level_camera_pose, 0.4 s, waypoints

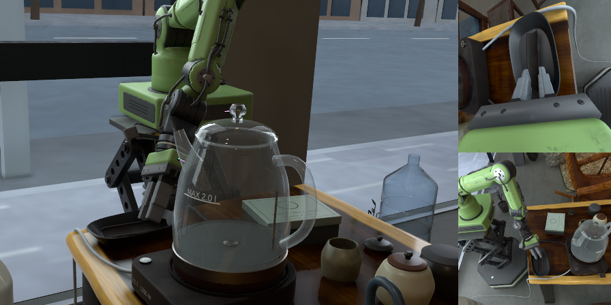R -125 410 1013, -23 81 -55, -57 34 75, 19. Camera 440, 1 27 96, 100 -5 0
R469602503477581445443534575019

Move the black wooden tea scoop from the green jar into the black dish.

R469596503477580445442535574035
